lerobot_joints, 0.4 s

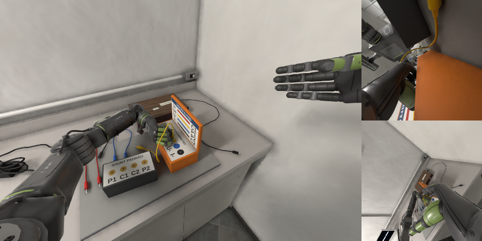R joints 76 47 -25 119 -78 74 -67, 382 -77 1358, -19 97 -14, 90 11 -42, 96, tips 15 -12 123, 21 106 124, 4 106 125, -13 107 122, -28 104 102. L joints 60 42 -62 52 -33 103 -3, 502 194 999, 27 -94 -20, 96 28 -1, 0, tips 16 -36 106, 19 -56 109, 7 -45 63, -10 -44 55, -22 -42 50. Torso joints 459. Base. Camera 102 29 1440, 74 26 -63, 33 -94 0
{"right_j1.pos": 75.7, "right_j2.pos": 47.4, "right_j3.pos": -24.6, "right_j4.pos": 118.6, "right_j5.pos": -78.5, "right_j6.pos": 73.6, "right_j7.pos": -67.2, "right_grip.pos": 100, "right_thumb_x.pos": 14.9, "right_thumb_y.pos": -12.0, "right_thumb_z.pos": 123.1, "right_index_x.pos": 21.1, "right_index_y.pos": 105.6, "right_index_z.pos": 124.2, "right_middle_x.pos": 3.9, "right_middle_y.pos": 106.3, "right_middle_z.pos": 125.3, "right_ring_x.pos": -12.5, "right_ring_y.pos": 106.7, "right_ring_z.pos": 121.6, "right_little_x.pos": -28.2, "right_little_y.pos": 104.4, "right_little_z.pos": 102.2, "left_j1.pos": 59.8, "left_j2.pos": 41.9, "left_j3.pos": -61.8, "left_j4.pos": 52.4, "left_j5.pos": -32.9, "left_j6.pos": 103.1, "left_j7.pos": -3.0, "left_grip.pos": 0, "left_thumb_x.pos": 15.8, "left_thumb_y.pos": -36.1, "left_thumb_z.pos": 105.9, "left_index_x.pos": 18.7, "left_index_y.pos": -56.3, "left_index_z.pos": 108.8, "left_middle_x.pos": 6.5, "left_middle_y.pos": -45.2, "left_middle_z.pos": 62.9, "left_ring_x.pos": -9.8, "left_ring_y.pos": -43.6, "left_ring_z.pos": 55.4, "left_little_x.pos": -22.1, "left_little_y.pos": -42.4, "left_little_z.pos": 50.4, "t1.pos": 459.1, "forward.pos": 0.0, "left.pos": 0.0, "turn_left.pos": 0.0}

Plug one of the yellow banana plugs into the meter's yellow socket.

{"right_j1.pos": 75.7, "right_j2.pos": 47.6, "right_j3.pos": -24.5, "right_j4.pos": 118.9, "right_j5.pos": -78.3, "right_j6.pos": 73.6, "right_j7.pos": -67.0, "right_grip.pos": 100, "right_thumb_x.pos": 14.9, "right_thumb_y.pos": -12.0, "right_thumb_z.pos": 123.1, "right_index_x.pos": 21.1, "right_index_y.pos": 105.6, "right_index_z.pos": 124.2, "right_middle_x.pos": 3.9, "right_middle_y.pos": 106.3, "right_middle_z.pos": 125.3, "right_ring_x.pos": -12.6, "right_ring_y.pos": 106.7, "right_ring_z.pos": 121.6, "right_little_x.pos": -28.2, "right_little_y.pos": 104.3, "right_little_z.pos": 102.2, "left_j1.pos": 59.9, "left_j2.pos": 42.4, "left_j3.pos": -61.5, "left_j4.pos": 53.8, "left_j5.pos": -32.6, "left_j6.pos": 102.5, "left_j7.pos": -2.4, "left_grip.pos": 0, "left_thumb_x.pos": 20.3, "left_thumb_y.pos": -58.0, "left_thumb_z.pos": 91.1, "left_index_x.pos": 23.6, "left_index_y.pos": -34.0, "left_index_z.pos": 91.8, "left_middle_x.pos": 6.5, "left_middle_y.pos": -45.2, "left_middle_z.pos": 63.0, "left_ring_x.pos": -10.0, "left_ring_y.pos": -43.1, "left_ring_z.pos": 55.9, "left_little_x.pos": -21.5, "left_little_y.pos": -42.0, "left_little_z.pos": 50.9, "t1.pos": 459.2, "forward.pos": 0.0, "left.pos": 0.0, "turn_left.pos": 0.0}
